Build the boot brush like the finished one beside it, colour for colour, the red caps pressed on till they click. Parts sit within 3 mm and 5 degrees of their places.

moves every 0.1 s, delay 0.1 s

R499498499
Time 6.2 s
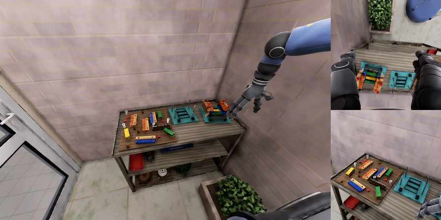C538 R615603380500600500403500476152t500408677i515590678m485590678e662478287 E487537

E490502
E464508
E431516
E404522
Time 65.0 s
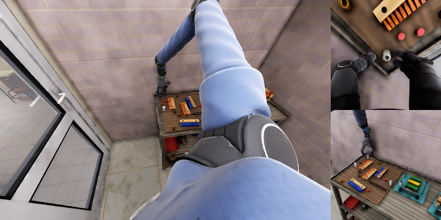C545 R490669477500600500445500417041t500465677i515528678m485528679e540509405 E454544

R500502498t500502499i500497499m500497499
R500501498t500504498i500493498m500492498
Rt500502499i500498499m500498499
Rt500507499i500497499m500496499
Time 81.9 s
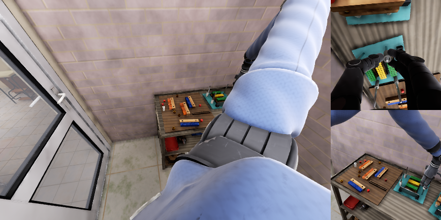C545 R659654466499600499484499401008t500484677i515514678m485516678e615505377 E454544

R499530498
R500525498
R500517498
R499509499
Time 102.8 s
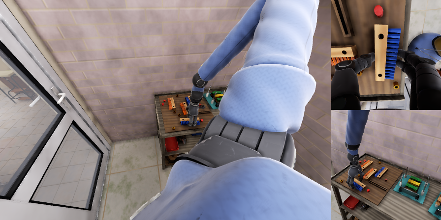C545 R549669395499600501508501400051t500463676i515536678m485536678e597484378 E454544

R535475540500480500500e495475485
R540476547500474500500e494479488
R542477549500469499500e493484492
R541476548501467499500e490487495
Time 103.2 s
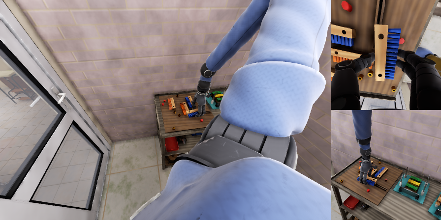C545 R565659414499600500543500410051t500463676i515536678m485536678e594474372 E454544

R540476546501465500500e488490499
R539477544501465500500e487494503
R539478544501465500500e486499507
R539478544501465499500
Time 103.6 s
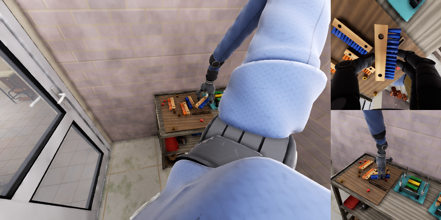C545 R582650434499600500582501443051t500463676i515536678m485536678e588469371 E454544

R540477546501465499500
R542477547501466499500
R542480547501468500500
R540484545501471500500
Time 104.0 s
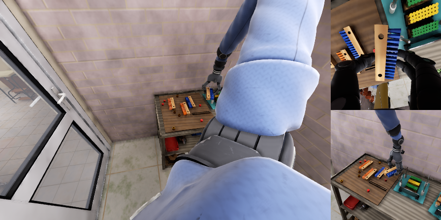C545 R597642452500600501599500484051t500463676i515536678m485536678e583470374 E454544

R535490540501477500500
R530496532501484499500
R521499522501490499500
R512499513501495500500
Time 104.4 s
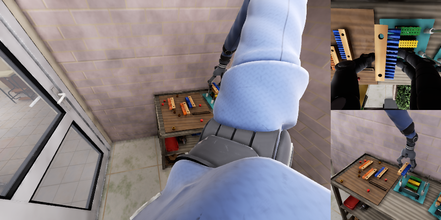C545 R611639468500600500599500515051t500463676i515536678m485536678e581477380 E454544

R504499504501498500500
hold
R499497498
hold
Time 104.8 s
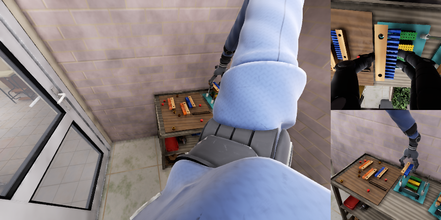C545 R613640471499600501598500519051t500463676i515536678m485536678e582480382 E454544

hold
hold
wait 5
R499497498
hold
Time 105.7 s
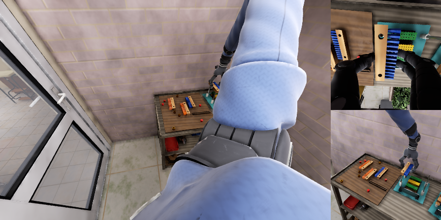C545 R613640470499600501598500518051t500463676i515536678m485536678e582480382 E454544

hold
hold
R500502499
R499505499
R499507499
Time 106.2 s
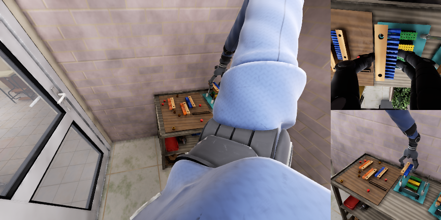C545 R613641471499600501598500518051t500463676i515536678m485536678e582480382 E454544

R500508498
R501515498
R500522498
R500528498
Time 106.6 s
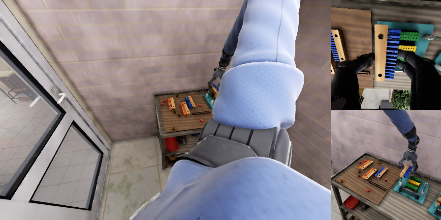C545 R613647471500600501598500518051t500463676i515536678m485536678e583483384 E454544

R500529498500499500500
R500527498
R499522499
R500514498
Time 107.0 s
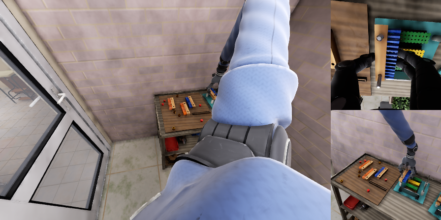C545 R612660471499600500598500519051t500463676i515536678m485536678e584492388 E454544

R500508498
hold
hold
hold
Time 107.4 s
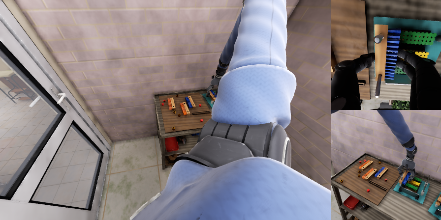C545 R613663471499600501598500519051t500463676i515536678m485536678e585496390 E454544

hold
Rt500507499i500494499m500494499
R500497498t500499500i500499500m500499500
Rt500498500i500502500m500502500
R500496499t500498500i500503500m500503500
R500490499t500497500i500504500m500504500
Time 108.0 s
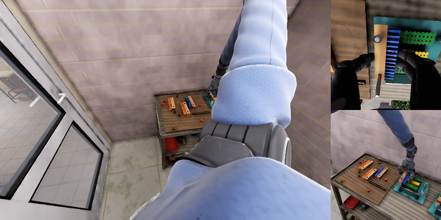C545 R613663470499600501598500519055t500460677i515537678m485538678e585496390 E454544

R498482498t500495500i500506500m500506500
R487476496m500504500
R474475495i500503500m500503500
R457485492
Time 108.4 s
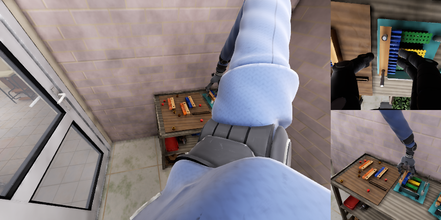C545 R609656470499600501598500519064t500456677i515543678m485543678e583491388 E454544

R444498490499501500500t500499500e475495506
R437507489
R439510489
R441510489500500500500
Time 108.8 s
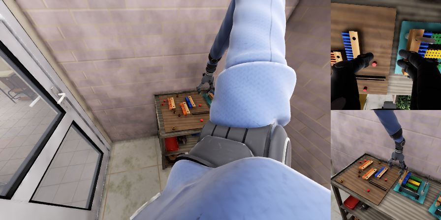C545 R586656466500600500598500518065t500455677i515543678m485543678e573484388 E454544

R443508489
R451507490
R460505492500501501500
R474503495
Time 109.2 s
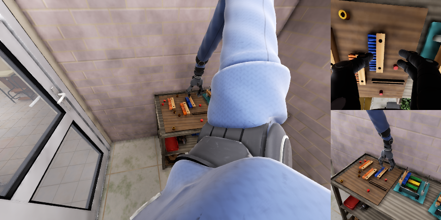C545 R563661462500600500598500518065t500455677i515543678m485543678e564483390 E454544

R484501497
R493500497
hold
hold
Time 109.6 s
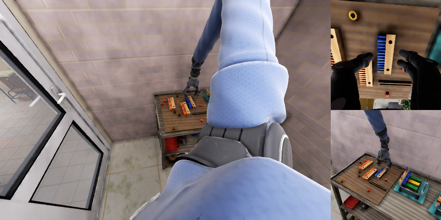C545 R557662461500600500598500517065t500455677i515543678m485543678e561484391 E454544

hold
R499507499
R498516499501499500500
R499523498
R500523498
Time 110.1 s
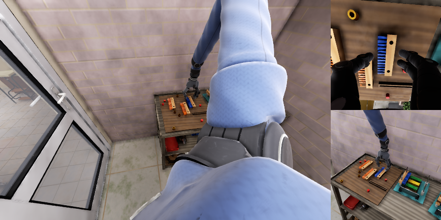C545 R557665461500600500598500518065t500455677i515543678m485543678e561487393 E454544

R500519498
R500512499
R500504499
R500500498
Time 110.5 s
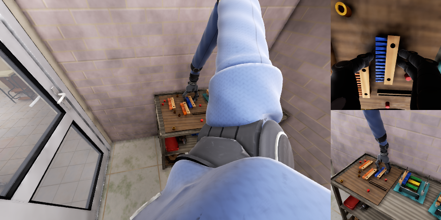C545 R557675461500600501598500518065t500455677i515543678m485543678e561494396 E454544

hold
hold
Rt500504500i500496500m500496500
Rt500505500i500495500m500495500
Rt500505500i500495500
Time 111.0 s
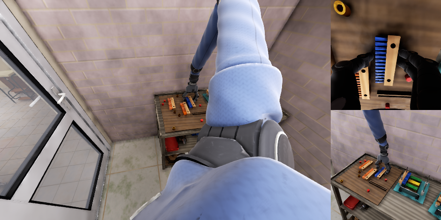C545 R557675461500600501598500518065t500456677i515543678m485543678e562494396 E454544

Rt500505500i500495500m500495500
Rt500505500i500495500m500495500
Rt500505500i500495500m500495500
Rt500502500i500498500m500499500
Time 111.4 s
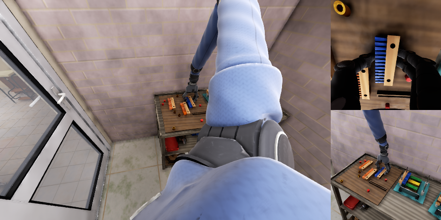C545 R557675461500600501598500518052t500462677i515537678m485537678e562494396 E454544

Rt500507498i500495498m500495499
Rt500513497i500491498m500491498
R500498499t500515496i500489497m500490497
Ri500488498m500489498
hold
R500496499t500514497m500489498
R500489499
R502480499
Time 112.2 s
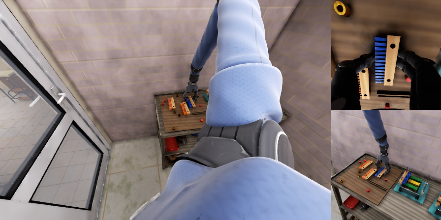C545 R557674461500600501598500518051t500463676i515536678m485536678e562493395 E454544

R514470502e504488493
R530463505e510485490
R543461508e517487489
R551462510e520491489
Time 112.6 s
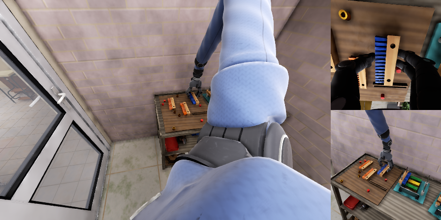C545 R565662463499600501598500518051t500463676i515536678m485536678e564486392 E454544

R554463510e519494490
R554463510499500500500e518495491
R554462511e518497493
R555465511e518501495
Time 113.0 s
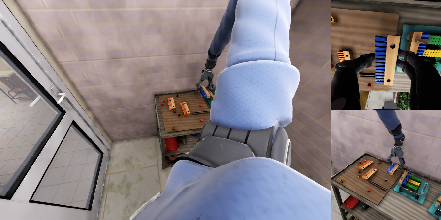C545 R591644469499600500598501518051t500463676i515536678m485536678e574478384 E454544

R558477511
R563489512
R564498513
R564500513
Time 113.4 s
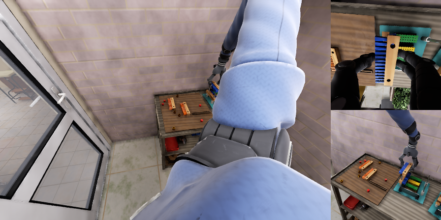C545 R614639474499600500598501518051t500463676i515536678m485536678e581481383 E454544

R562499512
R560498511
R551498509
R541498507
